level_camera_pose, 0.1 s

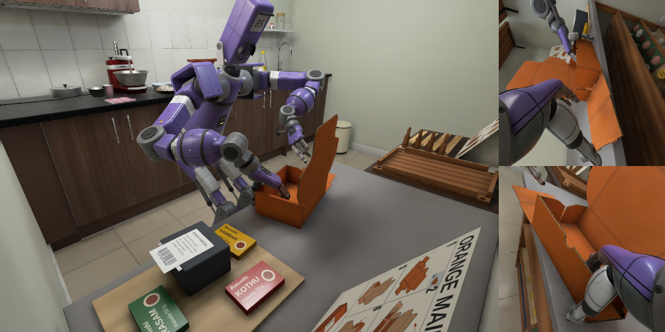R 60 460 698, -1 100 -1, 100 1 -3, 73, tips 15 3 125, 21 91 125, 4 91 125, -12 91 122. L 233 414 956, 59 72 -35, 35 17 92, 71, tips 15 12 123, 15 -105 123, 6 -44 75, -10 -40 66. Base. Camera 1238, 0 43 90, 100 0 0
R515615424499600499600501497073t500500500i500500500m500500500r500500500 L558604489559572465535517592071t500500500i500500500m500500500r500500500 B500500500

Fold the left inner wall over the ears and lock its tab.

R514620424493600500600507496075m497505503 L558609498563566459546510588071t500499500m500500499r500501500
